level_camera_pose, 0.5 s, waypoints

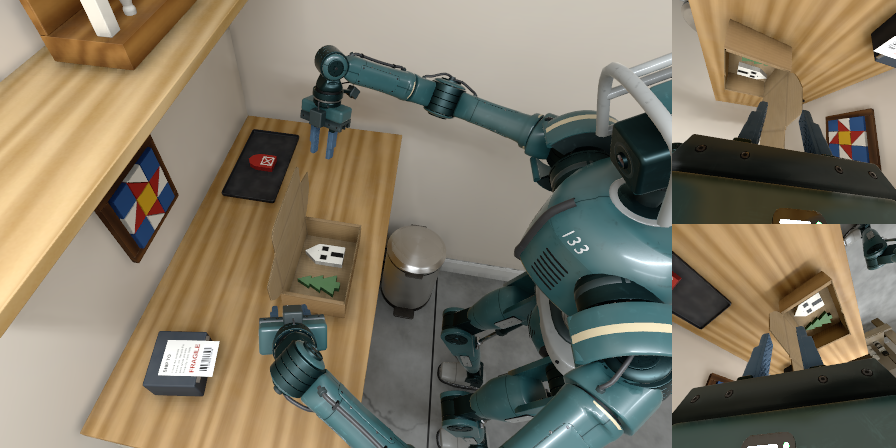R -37 675 746, -12 96 -25, 84 -4 -54, 34. L -92 716 337, -17 67 73, -99 -12 -12, 45. Base. Camera 934, 0 79 61, 100 0 0
R491669437488596475584496446034 L477679334483567573401488488045 B500500500

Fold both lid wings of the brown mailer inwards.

R482674433494595470596498473034 L464680343508577564401499514034
